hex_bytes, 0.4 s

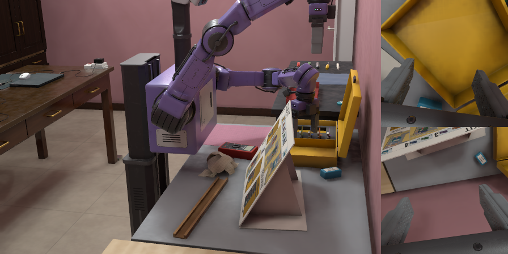R 353 267 1459, 0 100 0, 26 0 96, 94. L 391 640 1774, -1 100 1, 89 0 45, 83. Base. Camera 756, -1 32 95, 100 4 0

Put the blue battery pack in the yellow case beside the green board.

80080080080080080000040D6D684E7F880DA291D5800800800
